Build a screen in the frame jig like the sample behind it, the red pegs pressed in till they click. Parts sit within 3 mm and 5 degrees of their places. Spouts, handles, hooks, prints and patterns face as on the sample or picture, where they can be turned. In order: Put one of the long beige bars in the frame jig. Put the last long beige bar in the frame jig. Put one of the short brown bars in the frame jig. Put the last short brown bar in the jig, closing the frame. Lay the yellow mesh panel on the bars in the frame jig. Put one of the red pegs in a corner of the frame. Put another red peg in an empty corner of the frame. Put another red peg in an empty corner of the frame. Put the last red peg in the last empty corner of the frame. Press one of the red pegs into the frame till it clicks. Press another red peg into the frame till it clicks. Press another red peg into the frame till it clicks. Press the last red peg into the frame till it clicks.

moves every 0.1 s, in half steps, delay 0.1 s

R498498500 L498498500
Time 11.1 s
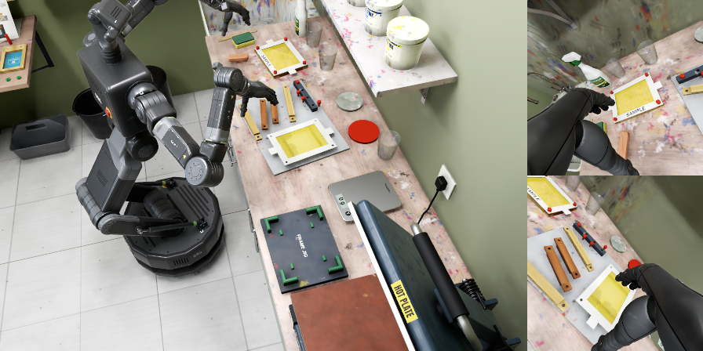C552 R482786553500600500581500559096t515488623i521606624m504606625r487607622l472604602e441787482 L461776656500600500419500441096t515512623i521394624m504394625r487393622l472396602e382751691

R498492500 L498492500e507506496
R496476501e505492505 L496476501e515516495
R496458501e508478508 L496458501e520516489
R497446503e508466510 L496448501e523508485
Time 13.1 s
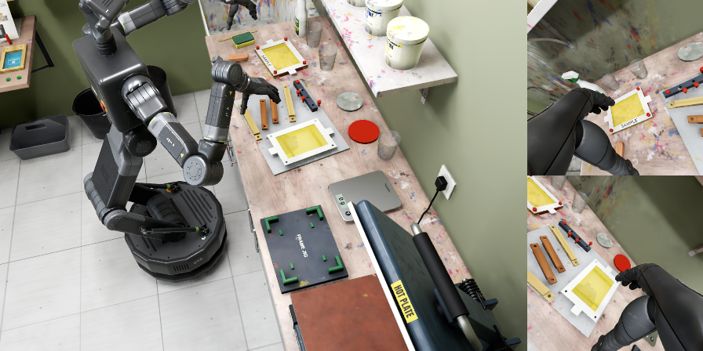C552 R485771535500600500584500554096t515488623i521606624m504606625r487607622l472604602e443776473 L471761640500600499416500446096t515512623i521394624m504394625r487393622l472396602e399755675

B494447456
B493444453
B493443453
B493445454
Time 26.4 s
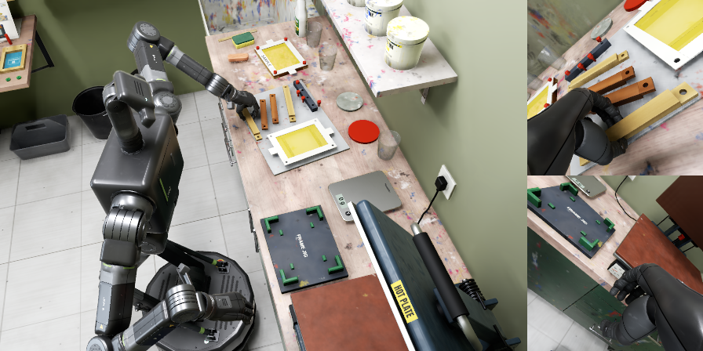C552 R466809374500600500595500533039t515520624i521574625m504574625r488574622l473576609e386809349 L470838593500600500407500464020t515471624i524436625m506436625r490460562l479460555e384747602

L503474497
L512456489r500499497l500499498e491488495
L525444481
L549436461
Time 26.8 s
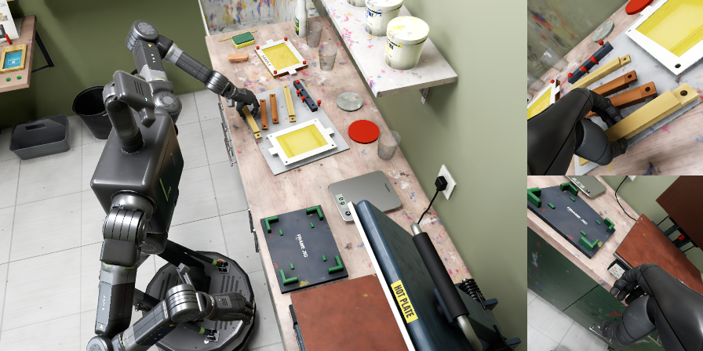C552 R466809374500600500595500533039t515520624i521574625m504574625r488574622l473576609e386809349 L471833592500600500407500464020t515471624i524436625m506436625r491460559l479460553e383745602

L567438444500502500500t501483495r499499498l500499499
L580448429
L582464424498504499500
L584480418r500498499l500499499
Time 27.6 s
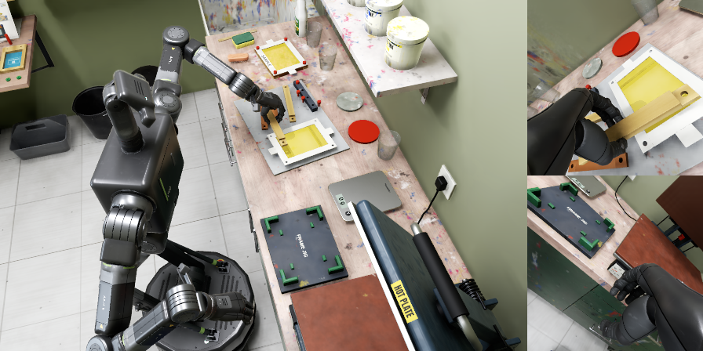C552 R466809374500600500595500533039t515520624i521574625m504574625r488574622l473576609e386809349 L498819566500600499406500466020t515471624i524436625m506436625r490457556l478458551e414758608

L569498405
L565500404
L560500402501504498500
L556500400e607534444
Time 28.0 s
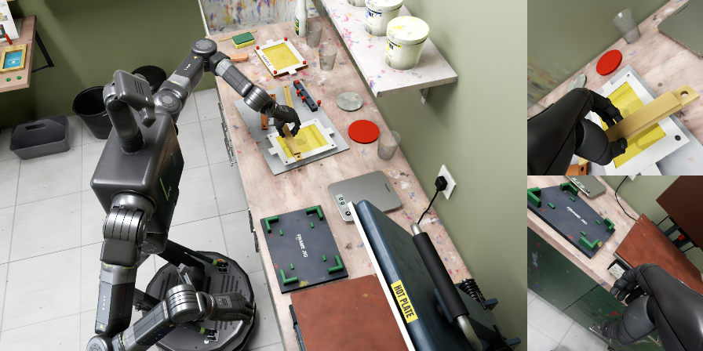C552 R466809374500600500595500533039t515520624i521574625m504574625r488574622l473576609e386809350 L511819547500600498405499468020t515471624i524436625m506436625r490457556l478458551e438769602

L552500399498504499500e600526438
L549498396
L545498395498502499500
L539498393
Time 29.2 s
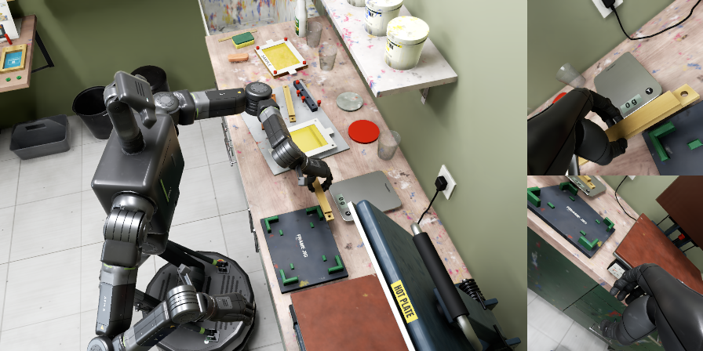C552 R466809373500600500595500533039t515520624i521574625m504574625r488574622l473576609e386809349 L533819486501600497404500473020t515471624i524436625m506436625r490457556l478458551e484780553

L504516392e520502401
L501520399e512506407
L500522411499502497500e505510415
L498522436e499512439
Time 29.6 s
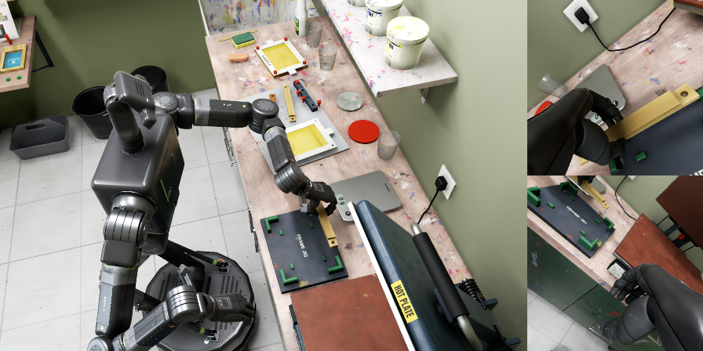C552 R466809373500600500595500533039t515520624i521574625m504574625r488574622l473576609e386809349 L535823461501600496403500475020t515471624i524436625m506436625r490457556l478458551e489781533

L497520459e499508460
L499516483498500499500t502484496i498510497
L499510496
L499504502
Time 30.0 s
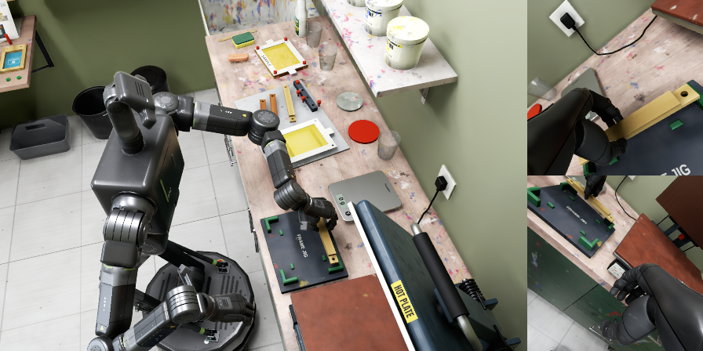C552 R466809373500600500595500533039t515520624i521574625m504574625r488574622l473576609e386809349 L535827451501600496403500476020t515471624i524436625m506436625r490457556l478458551e489783524

hold
hold
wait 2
L497498503
L496498505
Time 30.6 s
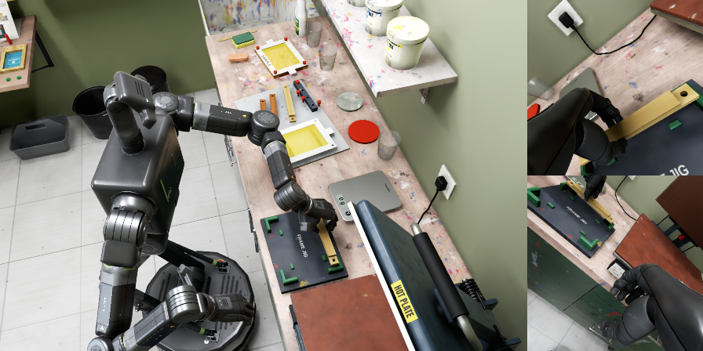C552 R466809373500600500595500533039t515520624i521574625m504574625r488574622l473576609e386809349 L535828451501600496403500476020t515471624i523436625m506436625r490457556l478458551e488784524

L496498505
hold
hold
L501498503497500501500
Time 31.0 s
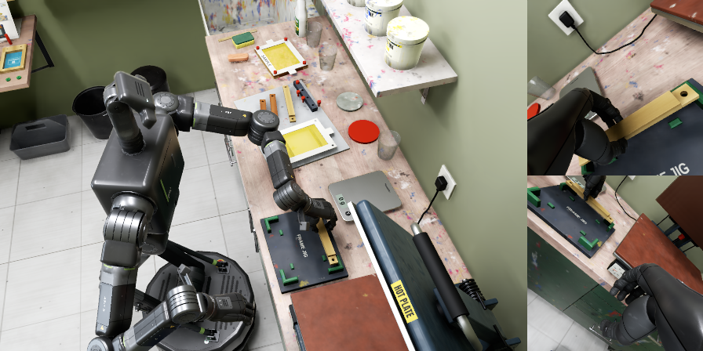C552 R466809373500600500595500533039t515520624i521574625m504574625r488574622l473576609e386809349 L534828451502600496403500476020t515471624i523436625m506436625r490457556l478458551e488784525

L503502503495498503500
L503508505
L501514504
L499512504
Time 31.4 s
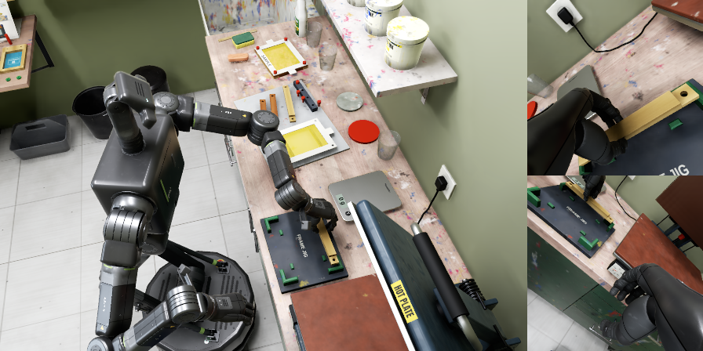C552 R466809373500600500595500533039t515520624i521574625m504574625r488574622l473576609e386809349 L535829452500600494403499475020t515471624i523436625m506436625r490457556l478458551e488784525

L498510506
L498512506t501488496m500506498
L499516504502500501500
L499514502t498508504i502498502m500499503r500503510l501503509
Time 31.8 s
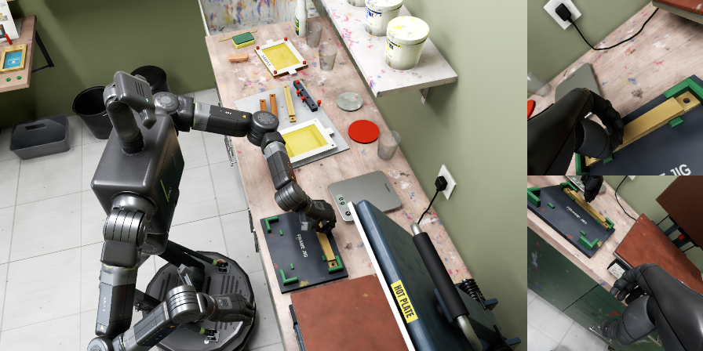C552 R466809373500600500595500533039t515520624i521574625m504574625r488574622l473576609e386809349 L535831452500600494403499475000t517456620i522445623m506444622r490457556l478458551e488786526

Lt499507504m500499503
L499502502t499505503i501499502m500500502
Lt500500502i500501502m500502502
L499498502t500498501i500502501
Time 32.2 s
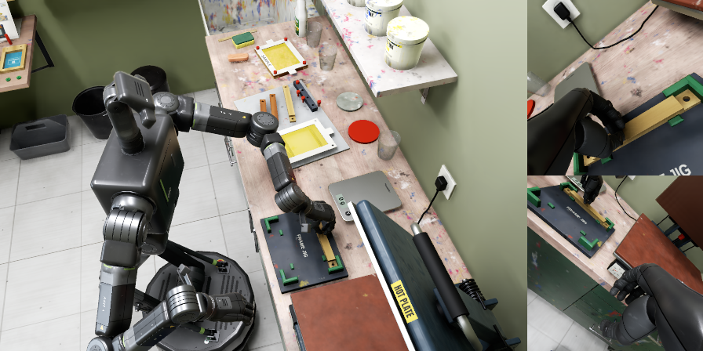C552 R466809373500600500595500533039t515520624i521574625m504574625r488574622l473576609e386809349 L535833452500600494403499475000t515460623i524444625m506445624r490460565l479461559e488786525

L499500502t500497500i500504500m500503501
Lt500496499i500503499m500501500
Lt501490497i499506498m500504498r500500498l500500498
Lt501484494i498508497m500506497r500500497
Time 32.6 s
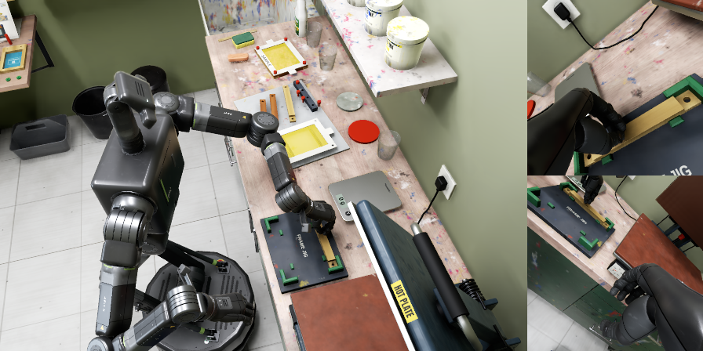C552 R466809373500600500595500533039t515520624i521574625m504574625r488574622l473576609e386809349 L535832452500600495403499475000t515458624i524448625m506448625r490460566l479461560e488786525

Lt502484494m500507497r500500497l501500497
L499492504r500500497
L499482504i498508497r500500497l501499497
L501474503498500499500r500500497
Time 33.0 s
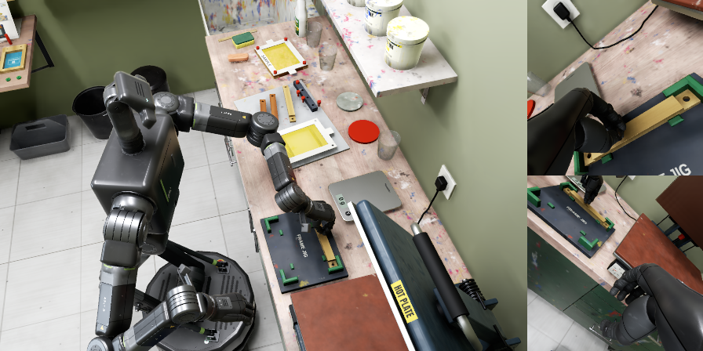C552 R466809373500600500595500533039t515520624i521574625m504574625r488574622l473576609e386809349 L535832452500600495403499475000t516455624i524448625m507449624r490460562l479461557e488786525

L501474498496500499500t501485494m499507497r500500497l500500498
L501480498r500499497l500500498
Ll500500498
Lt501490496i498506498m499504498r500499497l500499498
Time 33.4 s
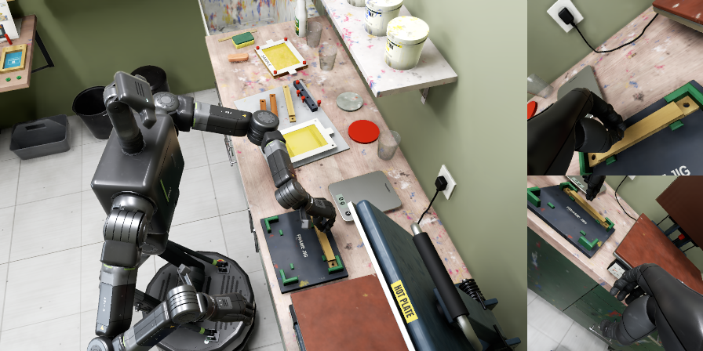C552 R466809373500600500595500533039t515520624i521574625m504574625r488574622l473576609e386809349 L535828452500600493403499475000t516455624i524449625m507449625r490459558l479460553e488785526

Lt500499499i500502500m499500500l500499498
Lr499498500l500499499
L497496501t500499499i500501499m499500500r500499501l500500501
L497492501t500504500i500495500m500494500r500501502l500500503
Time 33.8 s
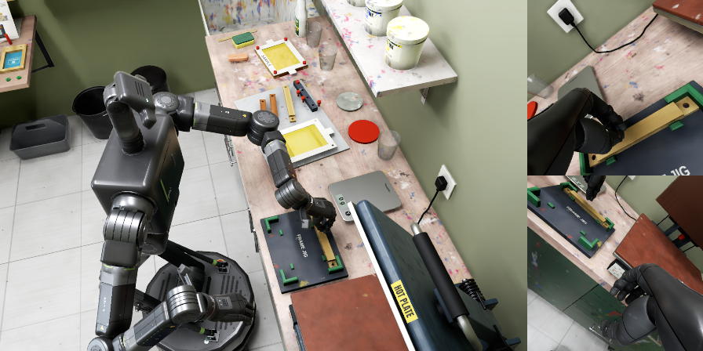C552 R466809373500600500595500533039t515520624i521574625m504574625r488574622l473576609e386809349 L535828452500600493403499475000t515457624i524449626m506449625r490458557l478459551e488785525

L499484504t500513501i501487501m500486501r500501505l501502504
L499476508t500518501i500486501m501483501r500501504l500501504
L498472518i499488499m501488500
L494468538i499493499r500500502l500500502
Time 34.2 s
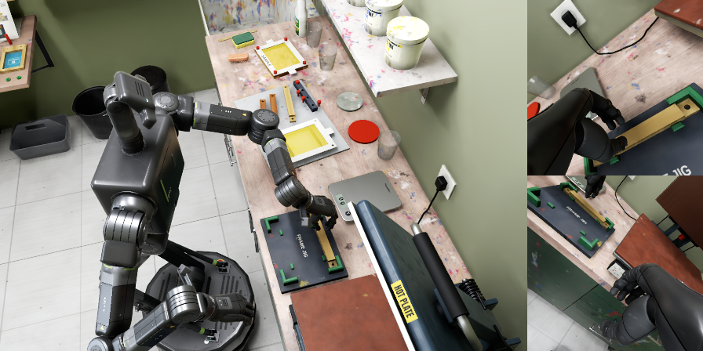C552 R466809373500600500595500533039t515520624i521574625m504574625r488574622l473576609e386809349 L535825452501600493403499475021t515471625i524436626m506434626r490459561l478460556e488784526

L490470564500502500500r500500502
L487476591r500500502l501500502e495488587
L486484607502504501500r500500502
L485490615r500500502l500500502
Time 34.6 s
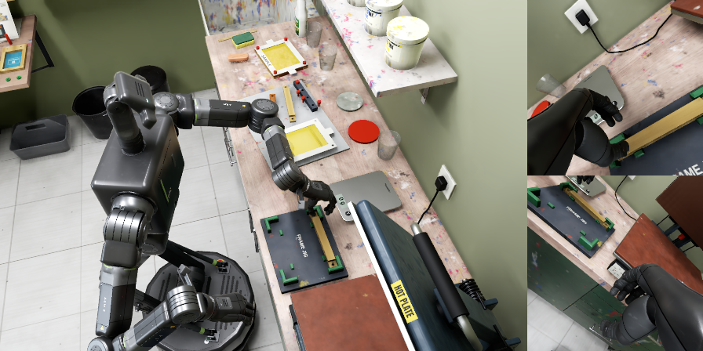C552 R466809373500600500595500533039t515520624i521574625m504574625r488574622l473576609e386809349 L533820466501600493403499476030t515476625i524431625m507431625r490459563l479461558e488782537

L483496615502504501500r500500502
L483500615
L483500615502502501500l501500500e454490603
L484498613502502501500e448484601
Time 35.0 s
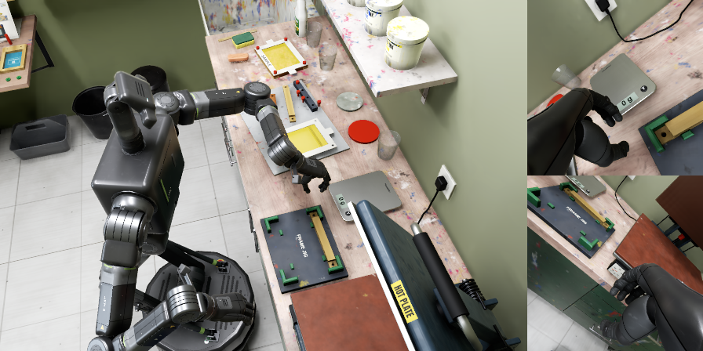C552 R466809373500600500595500533039t515520624i521574625m504574625r488574622l473576609e386810349 L530819485501600494402499478030t515476625i524431625m507431625r490459566l478461560e482782558

L483498615502504501500
L483500616
L485498617502502501500
L485500617502502501500
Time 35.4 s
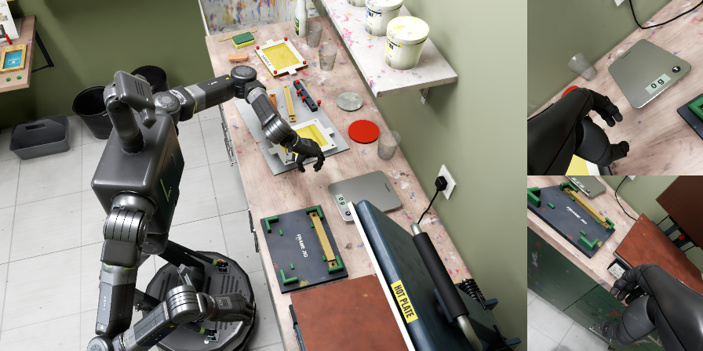C552 R466809373500600500595500533039t515520624i521574625m504574625r488574622l473576609e386810349 L527819508501600495402500480030t515476625i524431625m507431625r490459566l479461559e470779578

L485500615502504501500
L484500613
L486498613502504501500e412464564
L484498613
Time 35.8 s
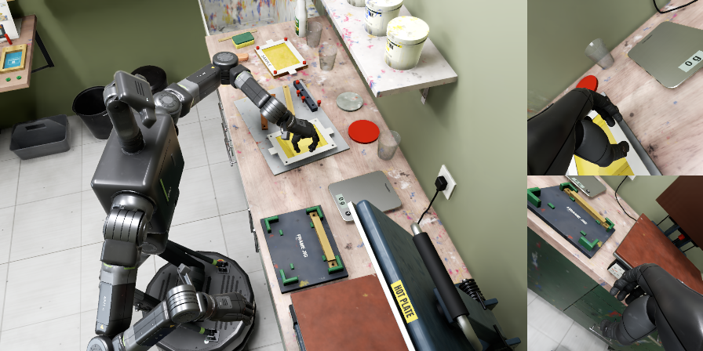C552 R466809374500600500595500533039t515520624i521574625m504574625r488574622l473576609e386810349 L524819533500600496402500482030t515476625i524431625m507431625r490459566l479461559e454775593

L485498615502502501500
L486500613502502501500
L486498613
L484500613503504499500
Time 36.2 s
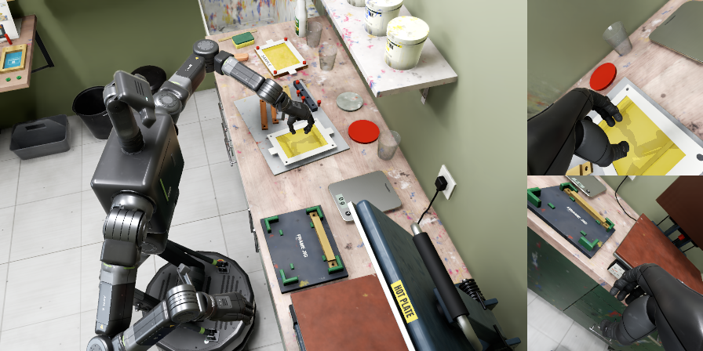C552 R466809374500600500595500533039t515520624i521574625m504574625r488574622l473576609e386809349 L521819556500600497401500484030t515476625i524431625m507431625r490459566l479461559e437768603

L486500613
L486506613502504501500
L486512613
L487522611502502501500
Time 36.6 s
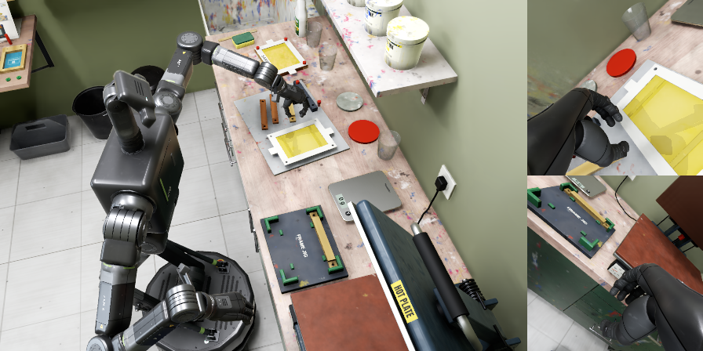C552 R466809374500600500595500533039t515520624i521574625m504574625r488574622l473576609e386809349 L517820579500600498401500487030t515476625i524431625m507431625r490459566l479461559e423762607

L487528609502502501500
L488534601
L488534587503502499500
L493534561
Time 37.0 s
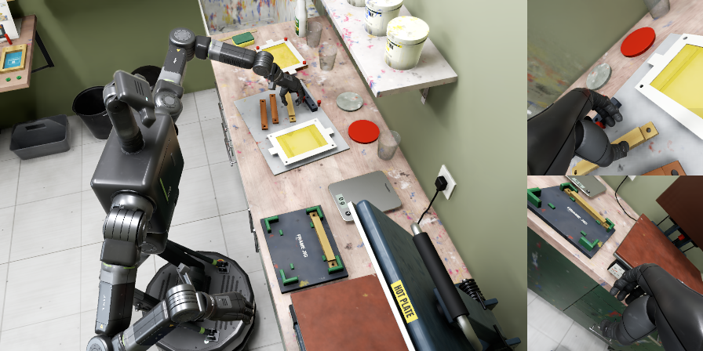C552 R466809374500600500595500533039t515520624i521574625m504574625r488574622l473576609e386809349 L514826600500600499401500488030t515476625i524431625m507431625r490459566l479461559e416758608

L496528539
L499522516
L501514504
hold
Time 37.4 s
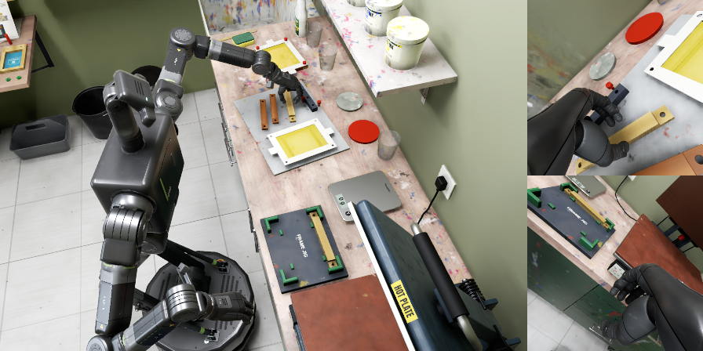C552 R466809374500600500595500533039t515520624i521574625m504574625r488574622l473576609e386809349 L513831607501600500401501488030t515476625i524431625m507431625r490459566l479461559e415758608

L503502497
hold
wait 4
L504500495
hold
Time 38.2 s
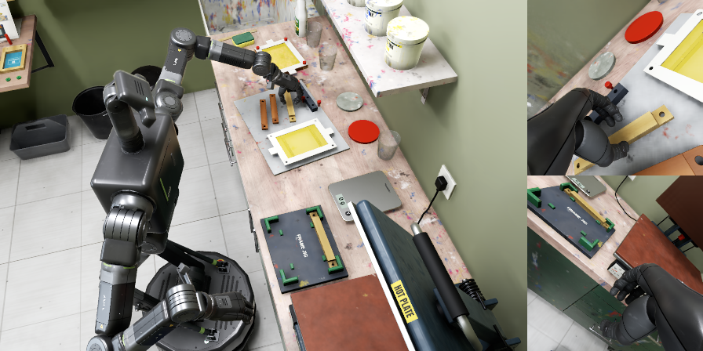C552 R466809374500600500595500533039t515520624i521574625m504574625r488574622l473576609e386809349 L514832607501600500401501488030t515476625i524431625m507431625r490459566l479461559e415758608

hold
hold
L501506496
L499514496499502502500
L499522496
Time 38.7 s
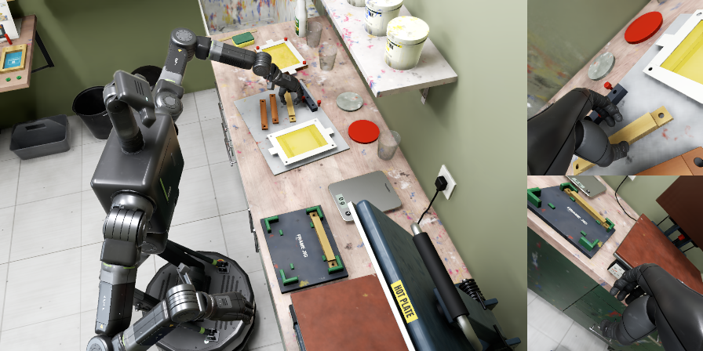C552 R466809374500600500595500533039t515520624i521574625m504574625r488574622l473576609e386809349 L514832607501600500401501488030t515476625i524431625m507431625r490459566l479461559e416759608

L500524500
L502520501
L502512501
L503506499
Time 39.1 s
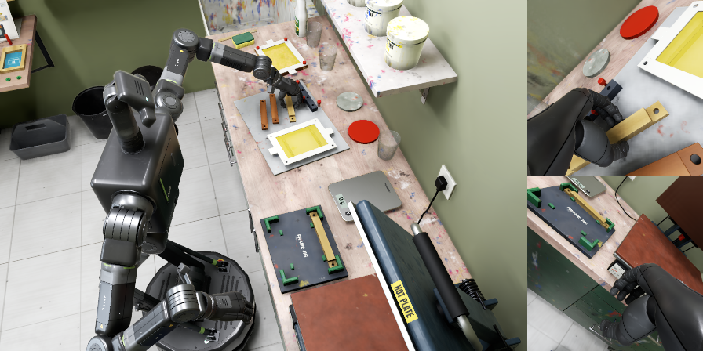C552 R466809374500600500595500533039t515520624i521574625m504574625r488574622l473576609e386809349 L514837606500600500401500489030t515476625i524431625m507431625r490459566l479461559e417760607

hold
hold
hold
Lt500494500i500505500m500505500
hold
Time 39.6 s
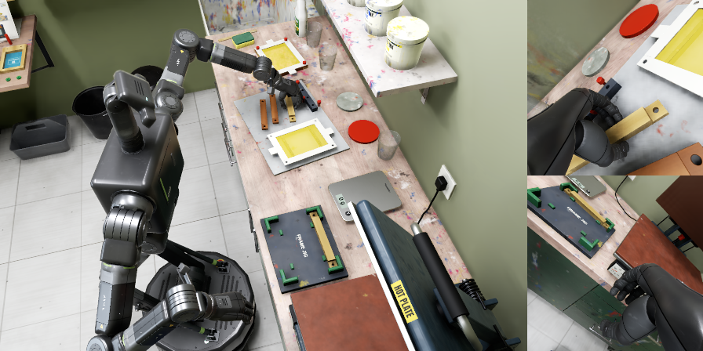C552 R466809374500600500595500533039t515520624i521574625m504574625r488574622l473576609e386809349 L514838606500600500401500489030t515476625i524431625m507431625r490459566l479461559e418760607

Lt500494500i500505500m500505500
Lt500499500i500501500m500501500
Lt500493498i499503499m499503499
Lt501486496i499506498m499506498r500500497l500500497
Lt501482494i499508497m499508496
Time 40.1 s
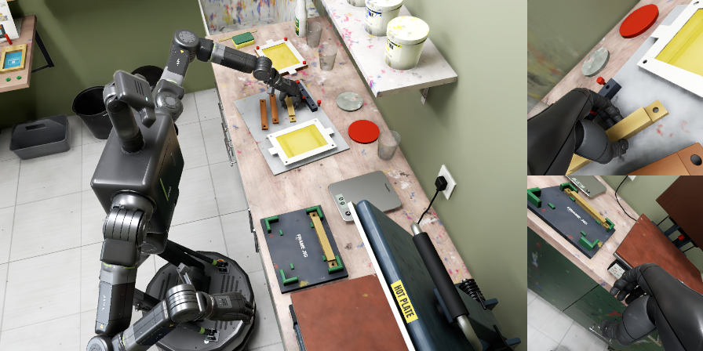C552 R466809374500600500595500533039t515520624i521574625m504574625r488574622l473576609e386809349 L514838606500600500401500489022t515472625i524435626m507435626r490459566l479461559e418760607

Lr500500497
L501498498t501483495i499509498m500509497r500500497l501500498
Ll501499498
L501492498r500500497l501499498
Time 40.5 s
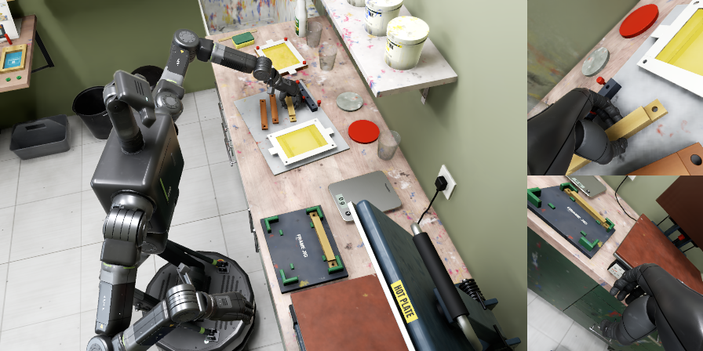C552 R466809374500600500595500533039t515520624i521574625m504574625r488574622l473576609e386809349 L514838606500600500401500489020t515470624i524435625m506435625r490460562l479461556e418760607

L501480498r500500497l500500498
L503464490
L503448478500498500500r500499497l500500498
L504438455
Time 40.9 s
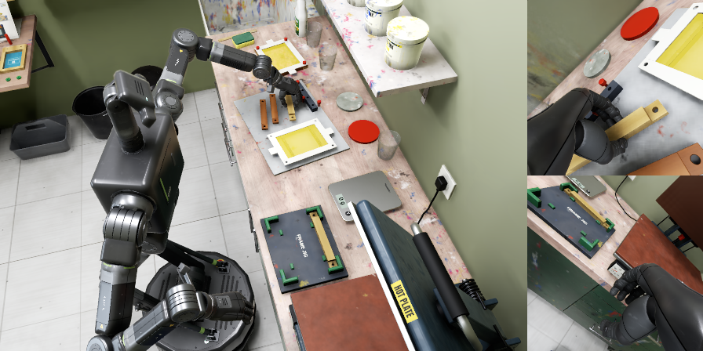C552 R466809374500600500595500533039t515520624i521574625m504574625r488574622l473576609e386809349 L514835606500600500401500489020t515470624i524435625m507435625r491460559l479460553e416759608

L505434426500498500500
L505442401r499499499l500499499
L505454388500498500500
L505472382498498499500
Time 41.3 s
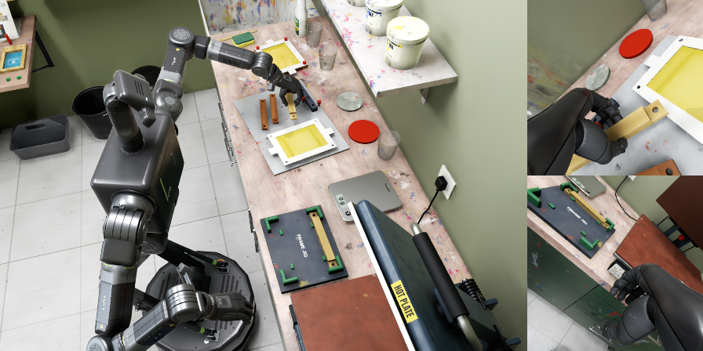C552 R466809374500600500595500533039t515520624i521574625m504574625r488574622l473576609e386809349 L514823593500600500401500488020t515470624i524435625m507435625r490459557l479459552e415758608

L503486381498498499500
L503496381497498501500
L501500380
L503500383500498500500e570532485
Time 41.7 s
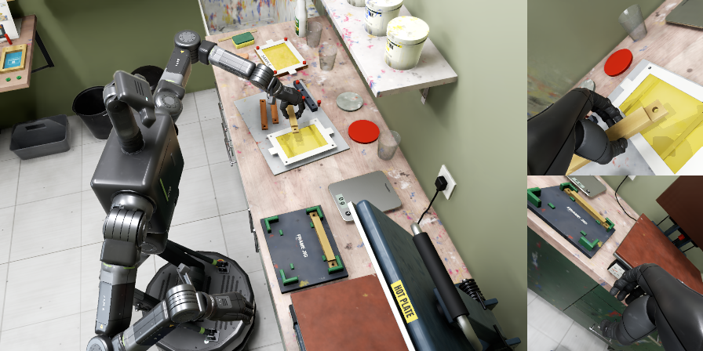C552 R466809374500600500595500533039t515520624i521574625m504574625r488574622l473576609e386809349 L514819570500600499401500486020t515470624i524435625m507435625r490458556l478459551e422762607

L501498382500498500500e574530480
L501498382498498499500e580528474
L496500383497498501500e585536465
L496500385e591538454
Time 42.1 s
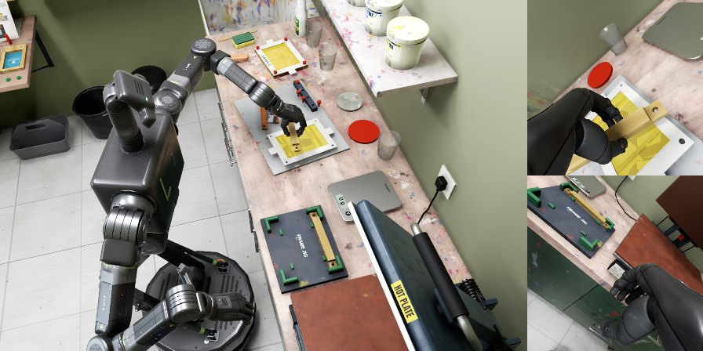C552 R466809374500600500595500533039t515520624i521574625m504574625r488574622l473576609e386809349 L514819547501600498401500485020t515470624i524435625m507435625r490458556l478459551e436768603

L496500385499498502500e593538446
L496500383500498500500e597534435
L494500382498496499500e596532424
L492498384
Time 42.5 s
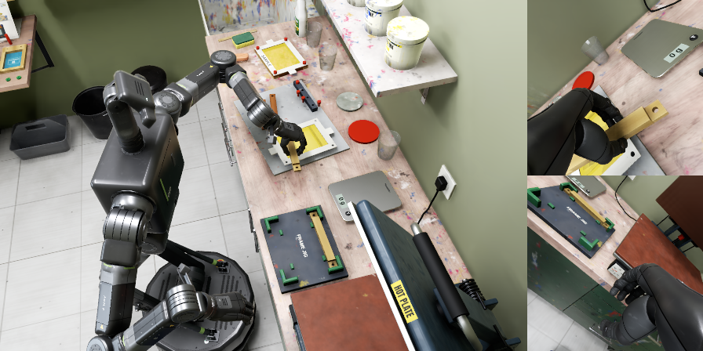C552 R466809374500600500595500533039t515520624i521574625m504574625r488574622l473576609e386809349 L513819524500600498401500483020t515470624i524435625m507435625r490458556l478459551e455775593

L491498386
L490498383500498500500
L490500383
L489500387498498499500e563514390
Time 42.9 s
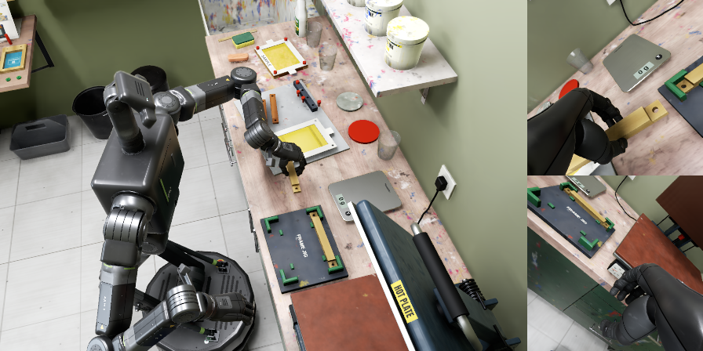C552 R466809373500600500595500533039t515520624i521574625m504574625r488574622l473576609e386809349 L512819501501600497402500482020t515470624i524435625m507435625r490458556l478459551e472781575

L489500387498498499500e555506390
L487498386498498499500e553482389
L485498386497498501500e550456386
L484500387e543438390
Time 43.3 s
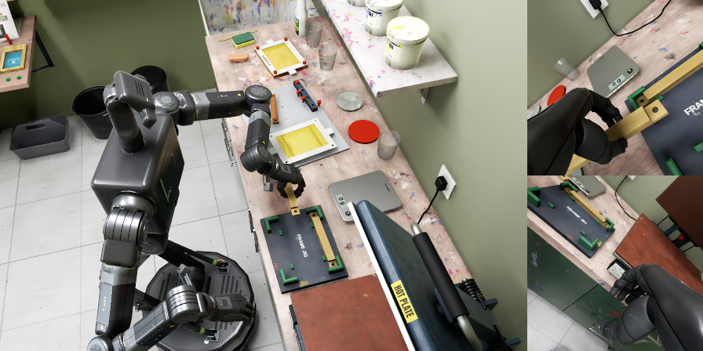C552 R466809373500600500595500533039t515520624i521574625m504574625r488574622l473576609e386809349 L509819477501600496402500480020t515470624i524436625m507435625r490458556l478459551e484782553

L484502387498498499500e530442382
L482508387498498499500e518462380
L482514387498496499500e506488380
L482518395e495504387
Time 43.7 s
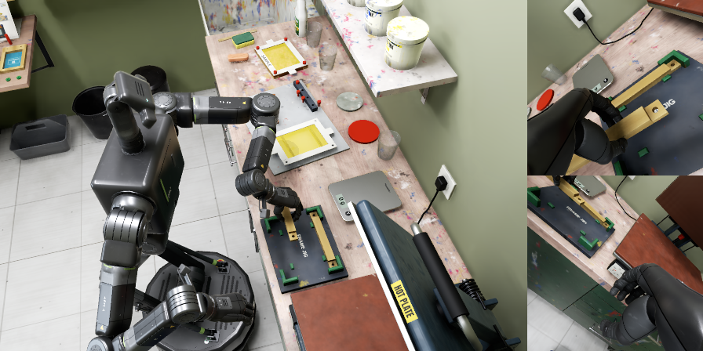C552 R466809373500600500595500533039t515520624i521574625m504574625r488574622l473576609e386809349 L507820457501600496402500479020t515470624i524436625m507435625r490458556l478459551e491772530

L483520404
L485520424
L490520446498500499500
L495516471
